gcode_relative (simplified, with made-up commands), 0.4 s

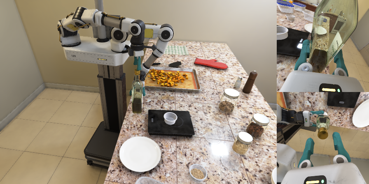R 261 341 321, 0 0 -100, 86 51 0, 50. L 249 338 128, 98 16 -14, 16 -99 1, 63. Camera 1094 560 753, -79 -20 -58, -25 97 0

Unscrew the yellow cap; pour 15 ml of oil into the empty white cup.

T1 G91 G1 X-0.1 Y-0.1 Z-27.2
T2 G91 G1 X0.0 Y0.0 Z0.0 A0.0 B0.0 C0.0 S53.4
